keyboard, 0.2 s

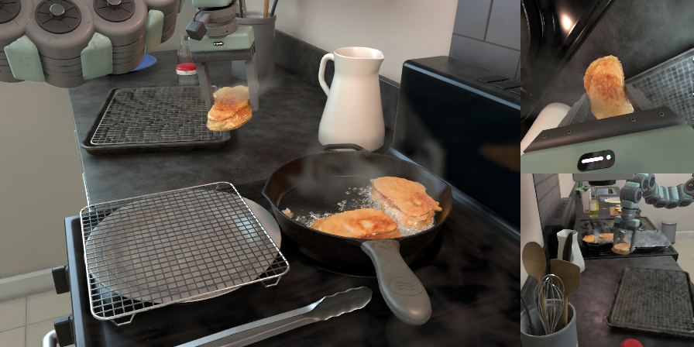R -56 315 920, 11 99 11, -98 9 19, 77. Base. Camera 431, 0 45 89, 100 1 0

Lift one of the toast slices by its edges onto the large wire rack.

> a32 f2 w36 k1 q5 j1 x1
